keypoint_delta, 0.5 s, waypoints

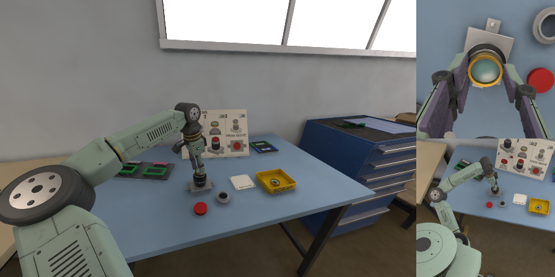R -38 364 485, 13 99 7, 46 0 -89, 40. Base. Camera 474, 0 42 91, 100 0 0

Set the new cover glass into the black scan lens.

R498508499505499491496499508
